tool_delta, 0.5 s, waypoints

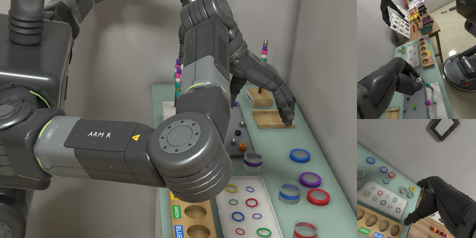R 165 529 987, 0 100 0, 100 0 7, 96, tips 15 -12 123, 21 106 124, 4 106 125, -13 107 122, -28 104 102. L 41 599 1368, -17 98 -6, -33 1 94, 5, tips 15 -32 125, 16 -59 126, 7 -44 71, -10 -41 63, -21 -40 57. Base. Camera 1584, 2 48 88, 100 -4 0

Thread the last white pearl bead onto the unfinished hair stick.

R500499500 L504500513499499501495t501496499i500503499m500500500r500500500l500500500 B501500500
